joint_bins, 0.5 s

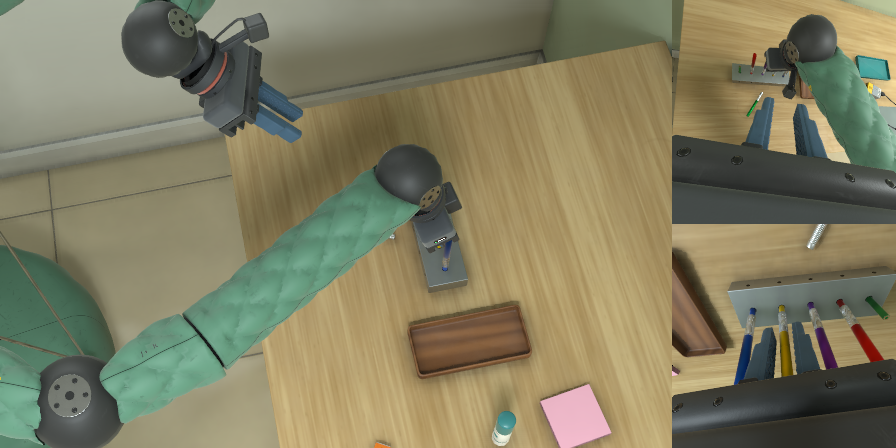R joints 85 -14 -87 57 -103 77 -158, 824 436 82, 17 20 -97, -76 65 0, 20. L joints 95 70 -71 137 64 -100 -89, 635 361 347, 65 23 -72, 48 -86 16, 24. Torso joints 564. Camera 1092 -206 1576, -25 35 -90, 86 51 -4

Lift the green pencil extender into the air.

138 135 133 145 135 142 148 69 140 116 138 117 142 113 124 55 127
